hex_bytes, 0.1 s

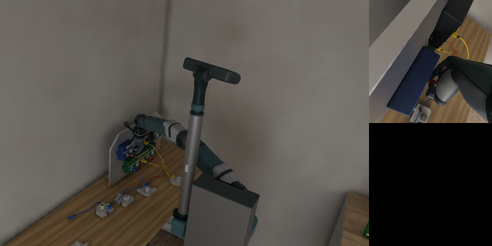R -197 1029 1684, -44 80 -40, 46 59 66, 0, tips 12 37 105, 19 56 108, 6 45 63. Base. Camera 2020, 5 42 91, 99 -11 0

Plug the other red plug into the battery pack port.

8107FB80380C80281CFFF800800800800800800800800800800800800
